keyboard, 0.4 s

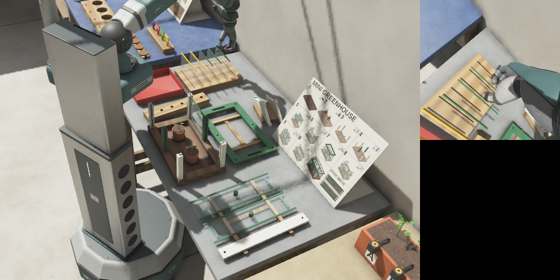R 95 1085 1794, -53 80 -29, 70 60 38, 9, tips 16 42 123, 23 66 94, 5 68 99. Base. Camera 1233, 3 68 73, 100 -5 0

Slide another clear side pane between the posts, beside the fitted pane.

> d1 f46 w1 x1
